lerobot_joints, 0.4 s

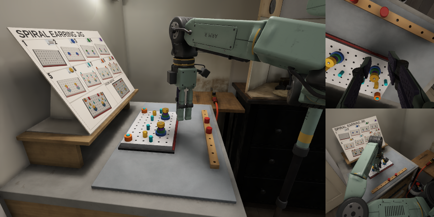R joints -70 108 73 118 66 95 105, 620 48 112, 1 0 -100, -40 92 0, 35. Torso joints 618. Base. Camera 601 588 345, 14 -91 -38, -99 -14 -1
{"j1.pos": -70.3, "j2.pos": 108.0, "j3.pos": 73.0, "j4.pos": 118.2, "j5.pos": 66.4, "j6.pos": 95.4, "j7.pos": 104.8, "grip.pos": 29, "t1.pos": 618.1, "forward.pos": 0.0, "left.pos": 0.0, "turn_left.pos": 0.0}

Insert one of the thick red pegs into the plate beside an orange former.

{"j1.pos": -75.2, "j2.pos": 106.0, "j3.pos": 68.7, "j4.pos": 132.9, "j5.pos": 63.8, "j6.pos": 93.9, "j7.pos": 110.2, "grip.pos": 29, "t1.pos": 618.1, "forward.pos": -0.1, "left.pos": 0.2, "turn_left.pos": 0.0}
